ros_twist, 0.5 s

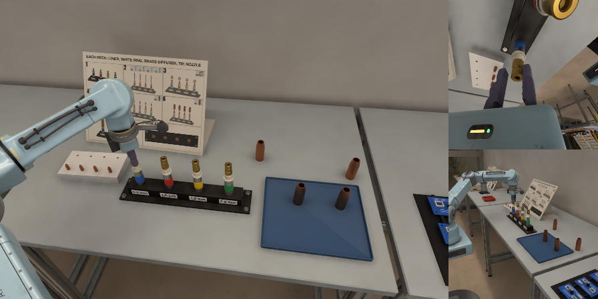R 586 112 146, 0 0 -100, -84 -54 0, 27. Base. Camera 48 -173 717, 71 6 -70, 6 -100 -3

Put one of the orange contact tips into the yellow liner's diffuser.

twist: {linear: {x: 0.012, y: 0.027, z: 0.069}, angular: {x: 0.00, y: 0.00, z: 0.32}}
gripper: {position: 0.017}
cmd_vel: {linear: {x: 0.000, y: 0.000}, angular: {z: 0.000}}
